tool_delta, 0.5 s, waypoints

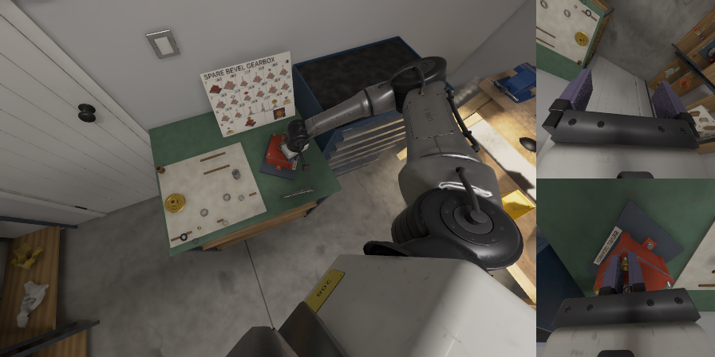R 105 689 376, 0 100 0, -86 1 -51, 12. L -510 194 -105, 0 100 0, -71 0 -71, 94. Base. Head -45 68. Camera 1627, 0 93 37, 100 0 0

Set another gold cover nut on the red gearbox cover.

R500501509500501545495 L500500500 B500500500
